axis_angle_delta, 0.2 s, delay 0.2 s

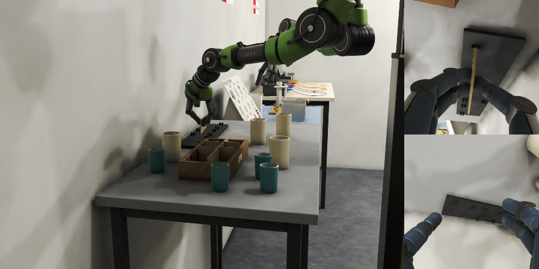R 304 -499 192, 39 15 -91, -27 96 4, 77, tips 0 -48 146, 12 47 147, -12 46 147. L 534 -182 96, -5 -40 -91, 99 -13 0, 0, tips 0 9 145, 12 -7 146, -12 -7 146. Base. Camera 452 1235 355, 6 -98 -21, -100 -5 -2

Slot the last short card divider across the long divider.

right position: 0.0 0.0 0.0; gripper: 7.8; thumb: 0.0 0.0 0.0; index: 0.0 0.0 0.0; middle: 0.0 0.0 0.0
left position: -2.3 9.8 2.9; rotation: 0.06 0.06 1.00 27.7; thumb: 0.0 -0.8 -0.3; index: 0.0 0.5 -0.2; middle: 0.0 0.5 -0.2
base: 0.0 0.0 0.0
